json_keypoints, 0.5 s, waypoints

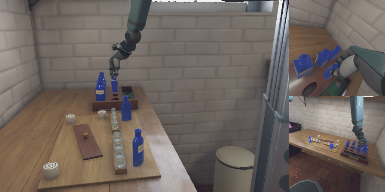R 635 -251 922, 11 14 -98, 78 -63 0, 6, tips 15 30 125, 16 60 126, 7 44 72. Camera 145 840 1159, 28 -92 -28, -96 -29 0
{"arm": {"points": [621.9, -267.6, 1040.5, 625.0, -242.9, 922.3, 645.5, -259.5, 922.4], "thumb": [15.4, 30.3, 124.6], "index": [15.5, 59.6, 125.9], "middle": [6.7, 43.5, 72.0]}}

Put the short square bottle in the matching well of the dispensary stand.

{"arm": {"points": [617.4, -269.3, 1033.5, 621.5, -245.7, 915.3, 640.1, -260.8, 915.4], "thumb": [15.9, 31.1, 124.1], "index": [15.6, 58.4, 124.7], "middle": [6.7, 43.5, 71.9]}}
